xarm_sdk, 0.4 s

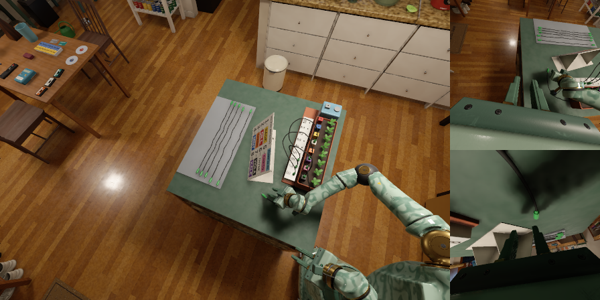R 528 -430 939, 60 -35 -72, 52 85 2, 30. L 443 -146 1217, 64 -31 -70, -43 -90 0, 23. Base. Camera 634 -133 2093, 15 -40 -90, -98 -18 -9
right.set_servo_cartesian([528.1, -430.2, 938.5, 178.6, 43.9, 147.6])
right.set_gripper_position(235)
left.set_servo_cartesian([442.9, -146.0, 1217.1, 179.8, -45.2, -25.2])
left.set_gripper_position(174)
base.move(0.0, 0.0, 0.0)

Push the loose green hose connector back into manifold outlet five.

right.set_servo_cartesian([551.4, -420.5, 930.4, 179.7, 43.9, 147.9])
right.set_gripper_position(173)
left.set_servo_cartesian([442.9, -146.1, 1217.1, 179.8, -45.2, -25.2])
base.move(0.0, -0.1, 0.0)
